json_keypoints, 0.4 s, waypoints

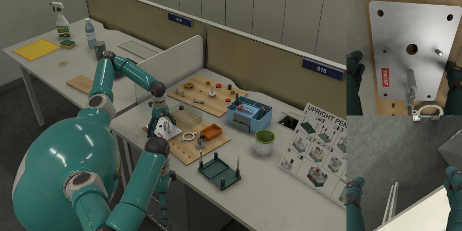R 343 -265 225, 0 0 -100, 0 100 0, 126, tips 0 -75 146, 12 74 147, -12 74 147. L 343 376 24, 0 0 -100, 82 57 0, 126, tips 0 75 145, 12 -74 147, -12 -74 147. Base. Camera 389 -1113 1196, 1 81 -59, 100 -6 -7
{"right": {"points": [342.5, -265.1, 345.2, 342.8, -338.2, 225.2, 342.8, -192.1, 225.2], "thumb": [0.0, -74.9, 145.6], "index": [11.5, 73.6, 146.7], "middle": [-11.5, 73.6, 146.7]}, "left": {"points": [343.6, 376.0, 144.2, 403.2, 418.0, 24.1, 283.1, 334.6, 24.3], "thumb": [0.0, 75.1, 145.4], "index": [11.5, -74.0, 146.8], "middle": [-11.5, -74.0, 146.8]}, "base": [0.0, 0.0, 0.000]}

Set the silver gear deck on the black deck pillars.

{"right": {"points": [342.5, -265.2, 345.1, 342.8, -338.2, 225.1, 342.8, -192.1, 225.2]}, "left": {"points": [343.4, 376.0, 139.6, 403.2, 417.9, 19.7, 283.2, 334.7, 19.6], "index": [11.5, -74.0, 146.5]}, "base": [0.1, -0.1, 0.000]}
